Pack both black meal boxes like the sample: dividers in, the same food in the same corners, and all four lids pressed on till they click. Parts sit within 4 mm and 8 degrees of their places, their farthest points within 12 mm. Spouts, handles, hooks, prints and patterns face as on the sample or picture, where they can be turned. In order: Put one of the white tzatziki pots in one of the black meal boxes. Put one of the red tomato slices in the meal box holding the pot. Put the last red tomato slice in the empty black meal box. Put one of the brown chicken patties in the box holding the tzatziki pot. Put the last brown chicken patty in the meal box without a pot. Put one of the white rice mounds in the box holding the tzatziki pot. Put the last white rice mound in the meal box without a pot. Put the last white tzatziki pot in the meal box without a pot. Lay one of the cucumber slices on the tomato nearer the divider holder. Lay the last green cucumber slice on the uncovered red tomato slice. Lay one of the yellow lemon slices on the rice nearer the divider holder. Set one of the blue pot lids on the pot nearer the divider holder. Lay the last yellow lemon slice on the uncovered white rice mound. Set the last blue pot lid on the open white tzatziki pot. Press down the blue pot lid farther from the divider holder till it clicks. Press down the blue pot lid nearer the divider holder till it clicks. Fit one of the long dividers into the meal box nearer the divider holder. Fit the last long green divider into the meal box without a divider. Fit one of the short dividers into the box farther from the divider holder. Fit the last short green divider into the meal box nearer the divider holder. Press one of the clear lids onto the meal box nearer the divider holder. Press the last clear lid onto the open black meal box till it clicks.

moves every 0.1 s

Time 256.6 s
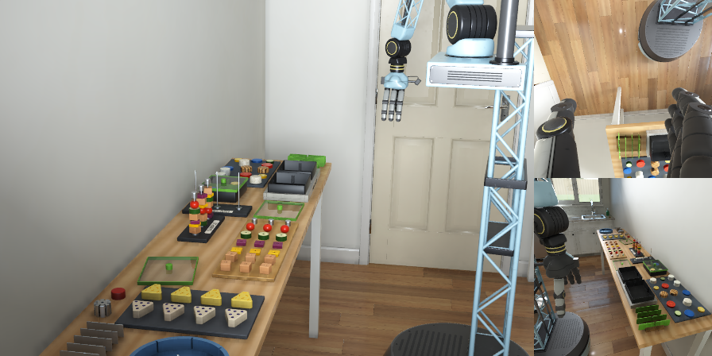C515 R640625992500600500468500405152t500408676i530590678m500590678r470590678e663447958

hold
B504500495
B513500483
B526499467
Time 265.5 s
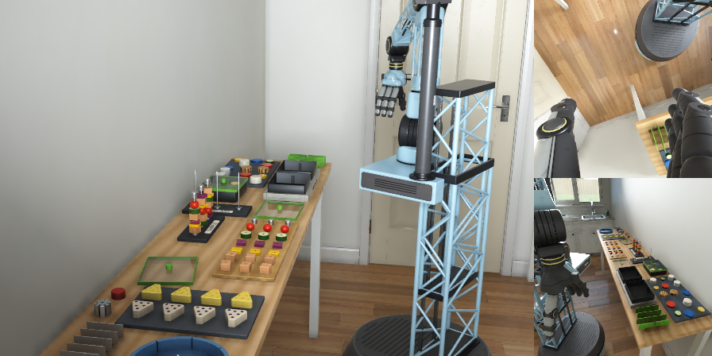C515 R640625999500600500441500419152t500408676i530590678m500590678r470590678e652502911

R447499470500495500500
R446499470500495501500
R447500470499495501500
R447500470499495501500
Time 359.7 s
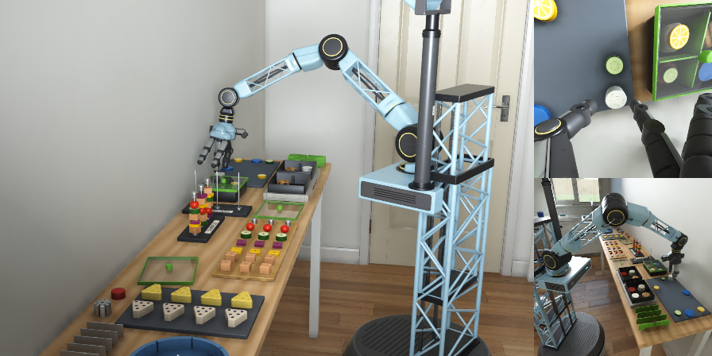C515 R455672949486598487464482408055t500443676i530622659m500522691r470624657e570556950

hold
hold
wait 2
R499509500i500502499
R498518500
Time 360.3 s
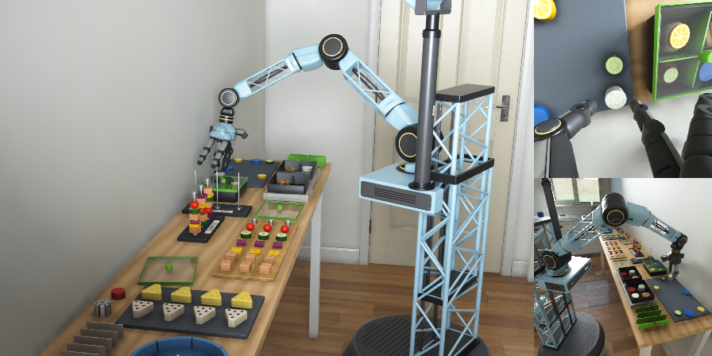C515 R454673949485598487464483408055t500443676i530622659m500522691r470624657e570557950

R498520500
R499516500i500503498
R500509500i500503497
Ri500502498
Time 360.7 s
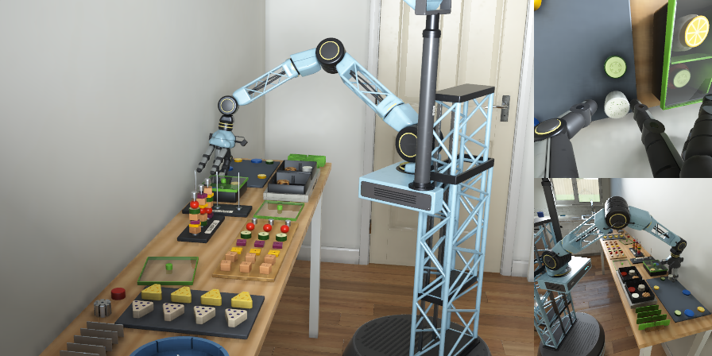C515 R454680949486598487464482408055t500443676i530625657m500522691r470624657e567560951

Ri500502499
Ri500502499
Rt500507500
Ri500501499
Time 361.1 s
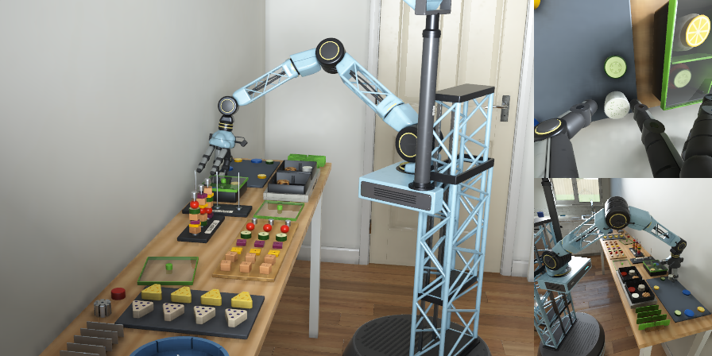C515 R454680949486598487464482408054t500445676i530625657m500522691r470624657e567560951

Rt500507500
Rt500507500
Rt500507500
Rt500506500
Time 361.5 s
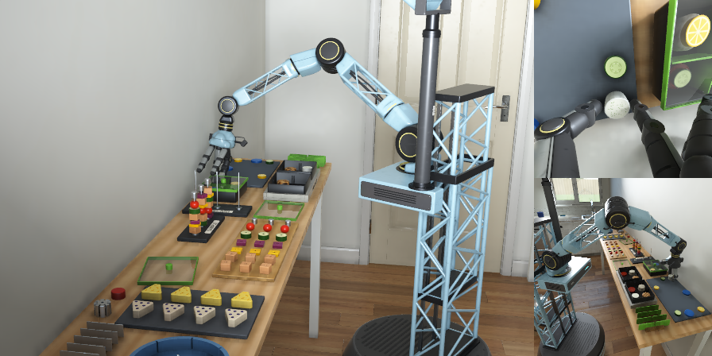C515 R454680949486598487464482408046t500453676i530625657m500522691r470624657e567560951

Rt500506500
Rt500506500
Rt500506500
Rt500505500
